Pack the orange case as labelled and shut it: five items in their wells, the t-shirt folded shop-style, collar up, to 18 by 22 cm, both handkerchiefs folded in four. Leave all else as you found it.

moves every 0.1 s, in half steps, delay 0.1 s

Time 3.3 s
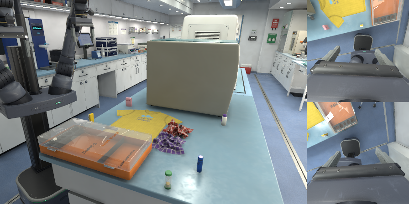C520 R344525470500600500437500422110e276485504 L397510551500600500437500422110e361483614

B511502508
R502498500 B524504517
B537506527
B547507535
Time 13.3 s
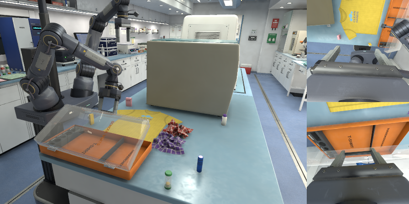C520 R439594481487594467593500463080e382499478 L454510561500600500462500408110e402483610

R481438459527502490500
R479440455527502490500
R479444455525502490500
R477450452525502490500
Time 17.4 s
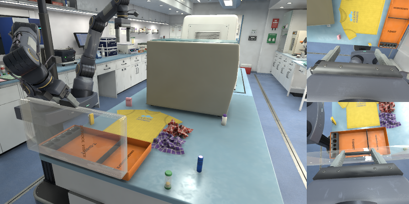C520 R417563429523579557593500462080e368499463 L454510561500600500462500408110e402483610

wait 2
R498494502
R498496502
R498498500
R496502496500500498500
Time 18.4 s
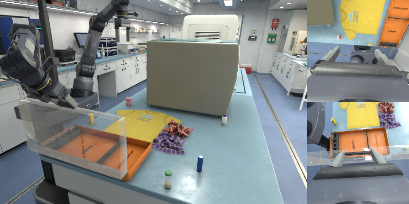C520 R416563426525576561593500462080e368502460 L454510561500600500462500408110e402483610

R495506492
hold
R498504502
hold
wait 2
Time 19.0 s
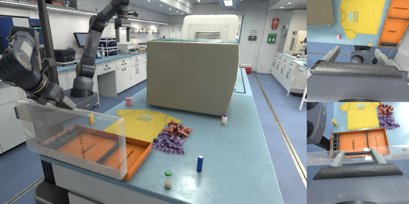C520 R416564425525574562593500462080e369504458 L454510561500600500462500408110e402483610

Re484500493
Re471500484
Re465500482
Re467500482
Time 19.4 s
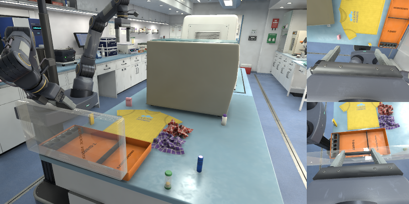C520 R416564425525574562593500462080e364504456 L454510561500600500462500408110e402483610

Re467502482
Re467506480
Re469508480
Re469508480
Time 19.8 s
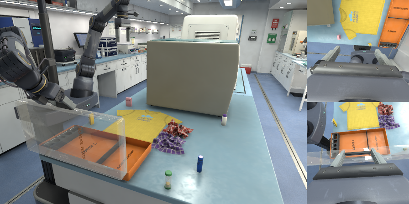C520 R416564425525574562593500462080e357505452 L454510561500600500462500408110e402483610

Re471510480
Re471512480
Re471514480
Re471516480
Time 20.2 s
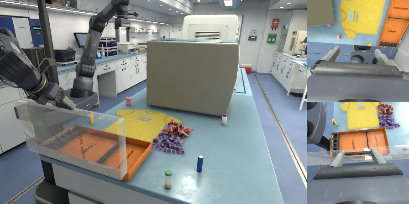C520 R416564425525574562593500462080e351507447 L454510561500600500462500408110e402483610

Re473518478
Re473520478
Re475522478
Re475526478
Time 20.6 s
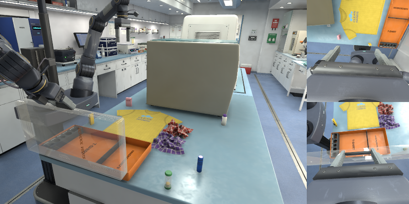C520 R416564425525575562593500462080e345512443 L454510561500600500462500408110e402483610

Re475528478
Re475530476
Re475532476
Re479534477
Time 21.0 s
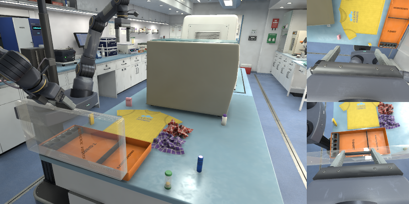C520 R416564425525575561593500462080e340517439 L454510561500600500462500408110e402483610

Re479538477
Re481542477
R498504502502500498500e485540481
R498492502500500500500e502496502
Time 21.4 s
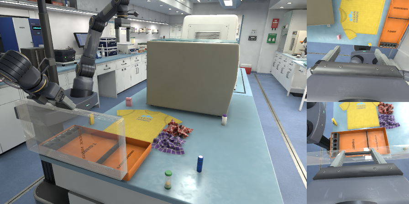C520 R416564424525575561593500462080e337525434 L454510561500600500462500407110e402483610

Re505482508
R500492504
hold
hold
hold
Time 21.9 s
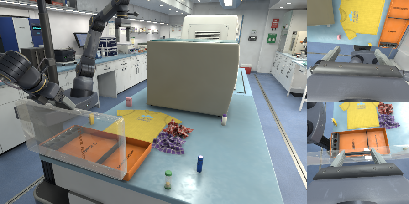C520 R416564424525575561593500462080e338523435 L454510561500600500462500408110e402483610

R496496496502500498500
R493500489506500498500
R491502483508500497500
R489502483508500497500
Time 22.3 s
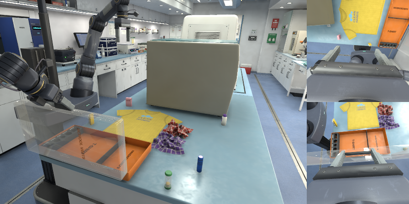C520 R415564422526572564593500462080e338525434 L454510561500600500462500408110e402483610

R489502483508500497500
R491502485508500497500
R493502491
hold
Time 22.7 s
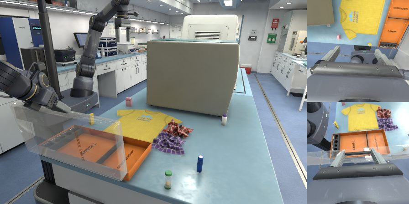C520 R413565418528568568593500462080e340529432 L454510561500600500462500408110e402483610

hold
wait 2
R498500502
R496500498
R494502494
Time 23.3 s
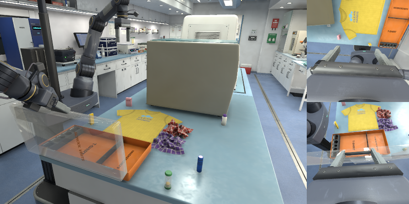C520 R413565418528567569593500462080e340530432 L454510561500600500462500408110e402483610

R493502491496500502500
R493502489
R493502489
R493502491494500502500
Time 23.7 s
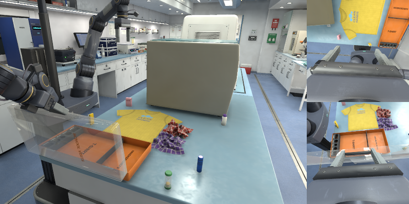C520 R412565416528568568593500462080e341531432 L454510561500600500462500408110e402483610

R498494502498500500500
R500496504498500500500
R498496504498500500500
R498496502
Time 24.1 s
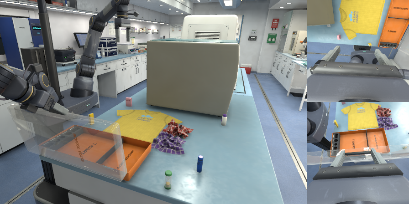C520 R412565416527569568593500462080e341530432 L454510561500600500462500408110e402483610

hold
hold
R498492502500500500500
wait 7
R498492502500500500520
R498498504
hold
hold
hold
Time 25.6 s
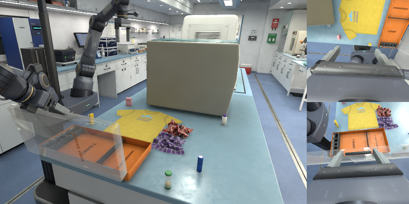C520 R412565416527568568593500462100e340530432 L454510561500600500462500408110e402483610

hold
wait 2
R500498504498500500500
R500498506496500500500
hold
